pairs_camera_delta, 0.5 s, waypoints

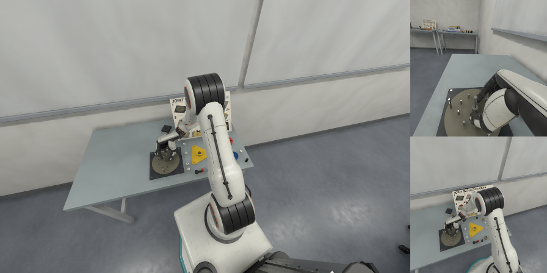R -251 134 871, -13 92 36, -98 -17 9, 15, tips 21 41 176, 22 92 178, 9 62 103, -14 57 93, -30 56 83. Camera 804, 0 -64 -77

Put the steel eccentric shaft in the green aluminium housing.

position x=-1 y=+0 z=-2 rotation rx=+11.6 ry=-10.6 rz=-13.7 grip=+1 thumb thumb_x=+0 thumb_y=+0 thumb_z=+0 index index_x=+0 index_y=+0 index_z=+0 middle middle_x=+0 middle_y=+0 middle_z=+2 ring ring_x=+0 ring_y=+0 ring_z=+1 little little_x=+0 little_y=+0 little_z=+1
